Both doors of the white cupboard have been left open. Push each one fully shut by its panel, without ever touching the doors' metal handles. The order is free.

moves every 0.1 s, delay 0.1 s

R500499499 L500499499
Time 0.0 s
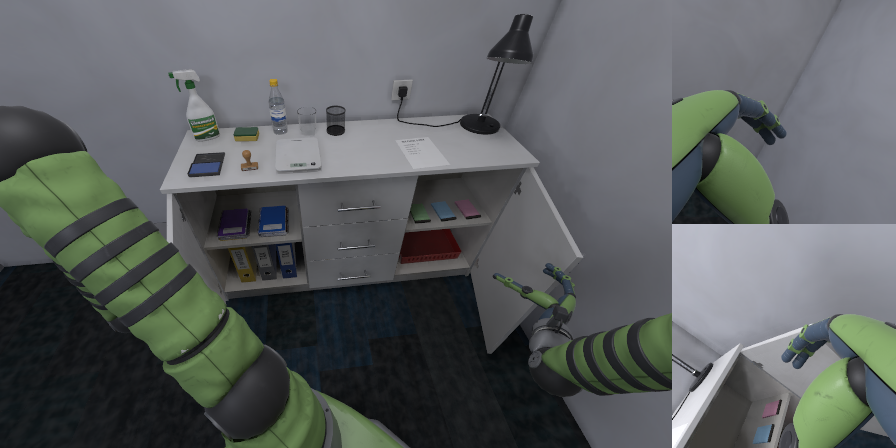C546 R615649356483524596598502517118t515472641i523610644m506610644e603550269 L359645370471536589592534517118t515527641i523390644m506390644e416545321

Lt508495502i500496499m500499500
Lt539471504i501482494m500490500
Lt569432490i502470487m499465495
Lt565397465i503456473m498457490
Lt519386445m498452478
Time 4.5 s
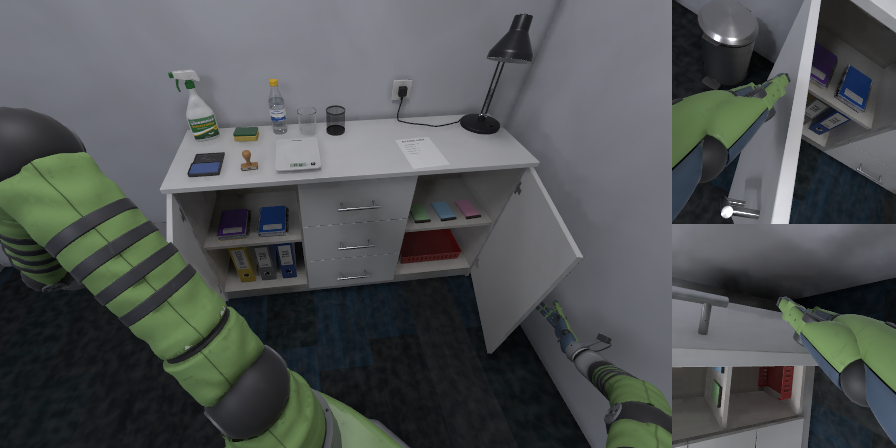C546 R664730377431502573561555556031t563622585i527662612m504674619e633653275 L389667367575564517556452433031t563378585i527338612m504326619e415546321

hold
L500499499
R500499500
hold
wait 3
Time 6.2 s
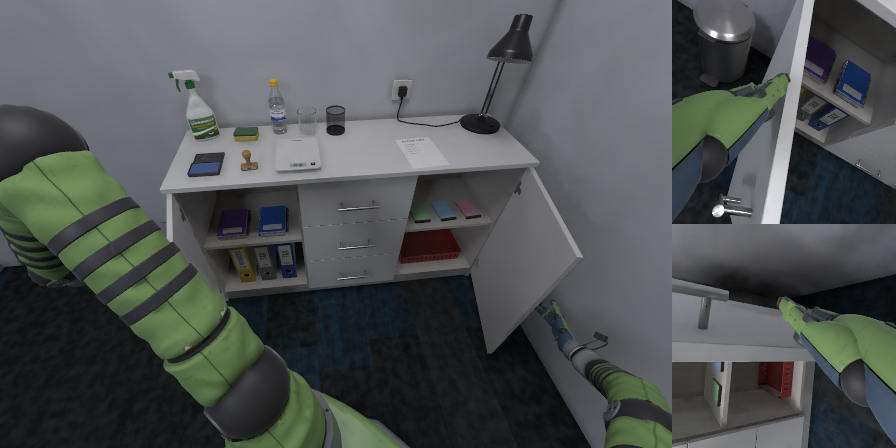C546 R662730378431502572561556556031t563622585i527662612m504674619e632651277 L392667368575564516555451433031t563378585i527338612m504326619e416545322

R475502503499496498500 L522499507500503500500
R473502504498495497500 L525498509499504501500
R468503505498494496500 L530498512499506501500
R464504507498494496500m499499502 L534498515499508501500i503502502
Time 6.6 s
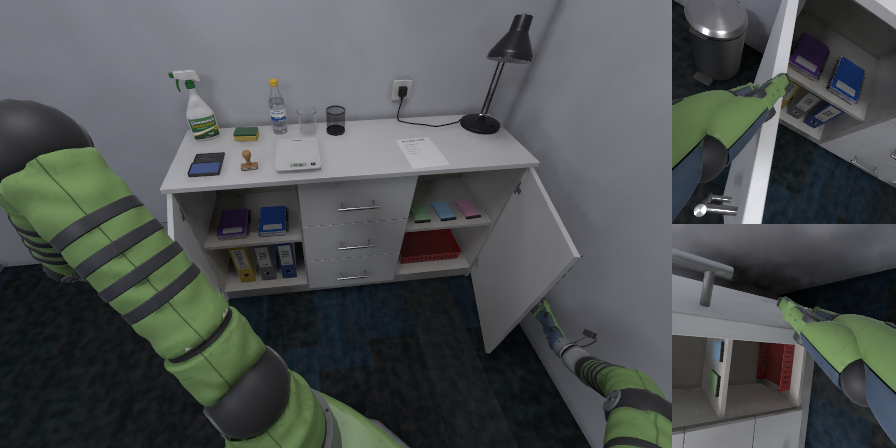C546 R655731379429505570561555557032t563622585i527662612m505675617e631646280 L398667371576564514554451432032t563378585i525336611m504326619e419543322

R460504509498494495500 L536498518499509501500
R456504511497494495500 L536499521499509502500i502502502
R453504514497493495500m499499501 L536499524499508502500i502502502
R452504516497494496500m499500500 L534500526500508502500
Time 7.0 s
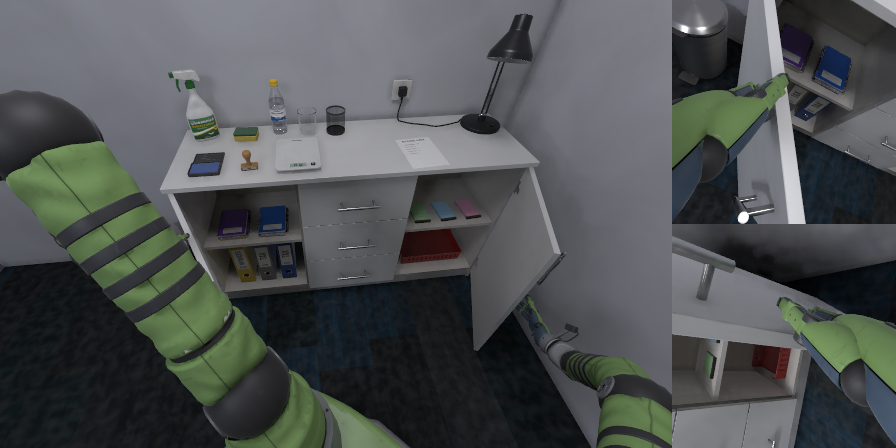C546 R643732381426510566560554559032t563622585i527662612m504675618e628642284 L408667376576565507549450429031t562378585i527337612m504326619e422541322

R452504519497494496500 L533500528500508503500
R452504521497495496500m500499501 L532500530501508503500
R453504522498496495500m501500500 L530501533501508503500e503503508
R453503524498497496500 L528501534502508503500e501505510
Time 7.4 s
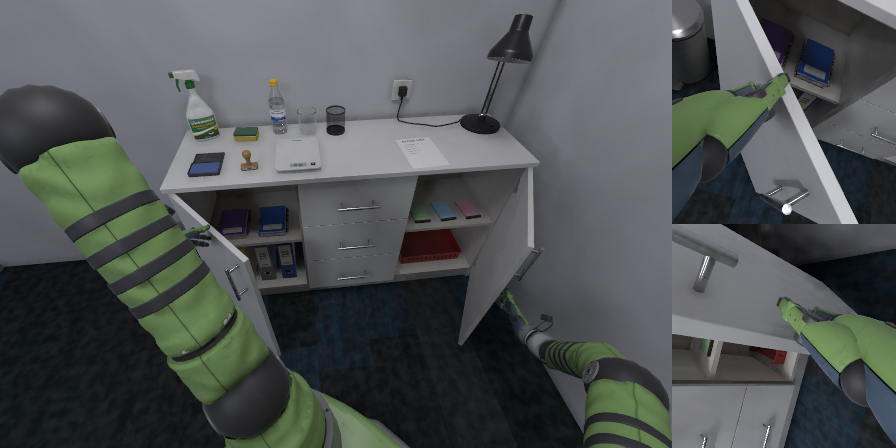C546 R628734387422516561559553561032t563622585i527662612m504675618e622638290 L418667384574567501545451425031t562378585i528338613m504326619e425541324

R454503526498498496500m500499501 L526502536502508503500i500500501
R456502528498498496500 L523502538503507504500
R457502529498499497500m499499500e471502517 L521502540504507504500i499500500
R459501529498500497500m500499500e470503517 L518503541504507505500i500499499
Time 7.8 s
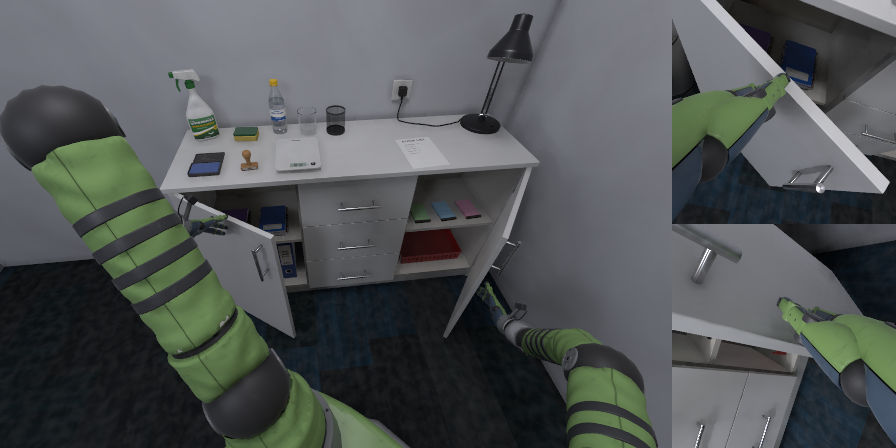C546 R614736394422521558560552561032t563622585i527662612m505674619e615637295 L426668395572569495540454421031t562378585i527338613m504326619e425543328

R463501528 L516504542504507505500
R467501526499501498500 L513504542505506505500i501500499
R471500525499501498500 L511505541505506505500i501501500
R475501522 L507504537505505504500i501500500
